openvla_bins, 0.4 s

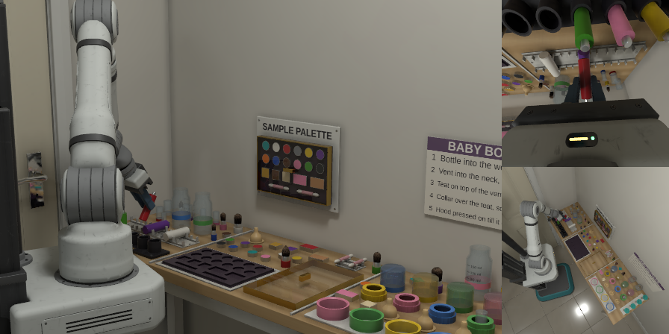R -281 100 2016, 37 71 59, -74 -17 66, 20. Base. Camera 613, 0 -98 -21

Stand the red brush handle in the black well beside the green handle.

121 137 85 179 142 77 1 128 128 128
